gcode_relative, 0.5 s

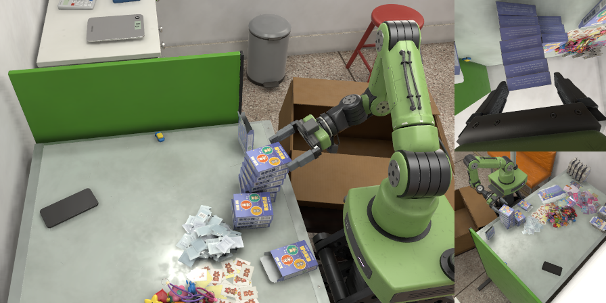R 248 -246 913, 90 23 -38, -25 97 0, 94. Camera 545 588 1836, -12 -68 -73, -99 16 1

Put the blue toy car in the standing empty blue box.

G91 G1 X0.0 Y0.0 Z0.0 A0.0 B0.0 C0.0 S75.0
